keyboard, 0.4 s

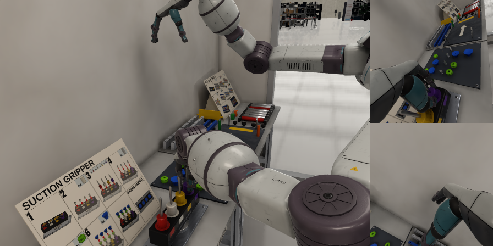R -70 88 1226, 0 100 0, -91 0 42, 119, tips 21 -14 152, 30 130 154, 6 130 155. L -12 560 845, 0 100 -1, 35 -1 -94, 21, tips 21 -37 153, 34 -80 154, 8 -79 154. Base. Camera 670, -1 36 93, 100 4 0

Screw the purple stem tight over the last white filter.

L> a1 e20 thumb -3 27 8 index 2 -13 3 middle 0 -15 5
